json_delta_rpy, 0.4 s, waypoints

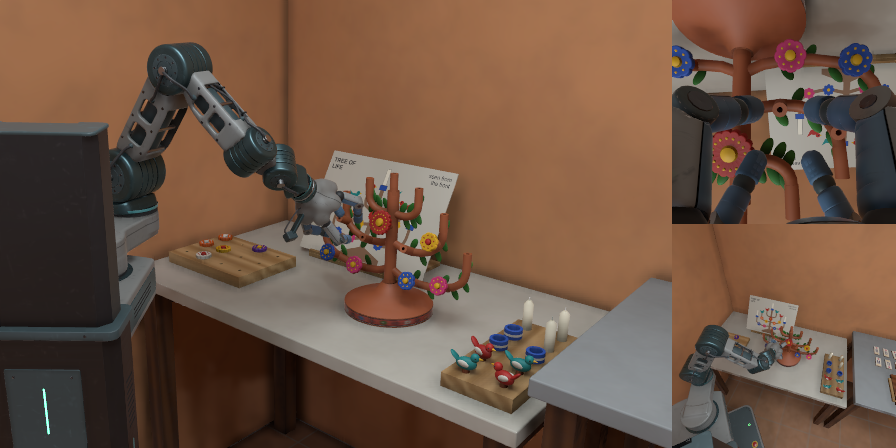R 274 -496 220, 59 -51 -63, 79 20 58, 53, tips 0 -36 158, 36 0 158, 0 36 157, -36 0 158. Base. Camera -1284 -445 712, 95 -2 -30, -2 -100 2

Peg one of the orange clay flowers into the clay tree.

{"arm": {"position": {"x": 104.7, "y": 105.8, "z": -20.1}, "rotation": {"roll": 11.7, "pitch": 10.7, "yaw": -0.6}, "thumb": {"thumb_x": 0.0, "thumb_y": 0.5, "thumb_z": -0.1}, "index": {"index_x": 0.0, "index_y": 0.0, "index_z": 0.1}, "middle": {"middle_x": 0.0, "middle_y": 0.1, "middle_z": 0.0}, "ring": {"ring_x": 0.1, "ring_y": 0.0, "ring_z": 0.1}}}
